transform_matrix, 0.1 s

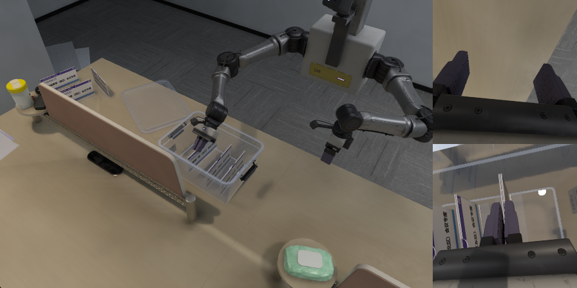R 791 -273 894, 76 -2 -64, -2 -100 0, 5. L 579 211 992, 6 -7 -100, -100 1 -7, 94. Base. Camera 1552 363 1940, -57 -40 -72, -58 81 1
right matrix: 0.644 -0.025 0.765 0.791 -0.014 -1.000 -0.020 -0.273 0.765 0.002 -0.644 0.894; gripper: 0.005
left matrix: -0.013 -0.998 0.065 0.579 -0.998 0.009 -0.068 0.211 0.067 -0.065 -0.996 0.992; gripper: 0.094
base: 0.000 0.000 0.000

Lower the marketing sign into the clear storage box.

right matrix: 0.645 -0.025 0.764 0.791 -0.014 -1.000 -0.021 -0.274 0.764 0.003 -0.645 0.870; gripper: 0.000
left matrix: -0.013 -0.998 0.065 0.579 -0.998 0.009 -0.068 0.211 0.067 -0.066 -0.996 0.992
